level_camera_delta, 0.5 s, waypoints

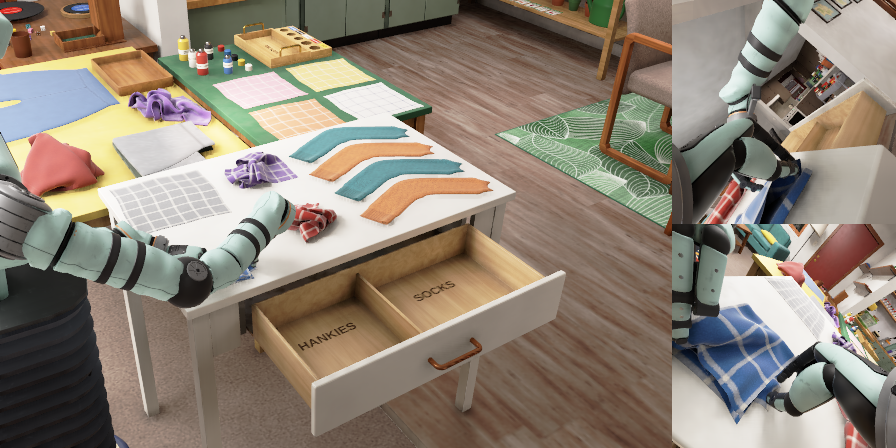R -178 987 1349, -1 100 0, -54 0 84, 8, tips 13 25 104, 13 55 105, 6 37 58. L -251 976 1260, 58 81 0, -81 58 1, 0, tips 12 -33 106, 14 -44 106, 6 -38 53. Base. Camera 1853, 1 55 84, 100 -2 0

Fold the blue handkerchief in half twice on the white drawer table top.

R506480498500500499514t500490500i500509500m500500504 L500500500t502480492i503519492m500500500 B500500500
